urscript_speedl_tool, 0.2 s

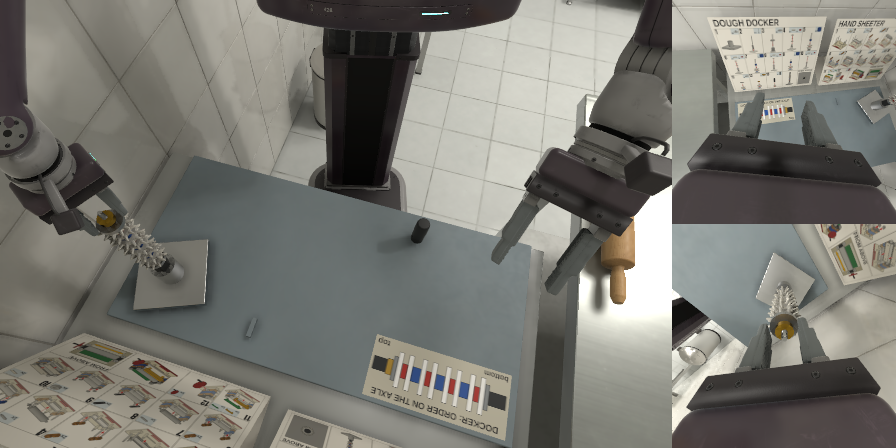R -353 536 264, 0 100 0, -72 0 -70, 38. L 216 410 142, -39 68 -62, -83 2 55, 53. Base. Camera 849, 1 91 42, 100 -1 0

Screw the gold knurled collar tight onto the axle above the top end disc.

speedl(in_tool([0.001, -0.002, -0.001, -0.01, -0.01, 0.06]), a=5) # right
rq_move(119) # right
speedl(in_tool([0.000, 0.000, 0.000, 0.00, 0.00, 0.00]), a=5) # left
rq_move(110) # left
set_base([0.000, 0.000, 0.00])
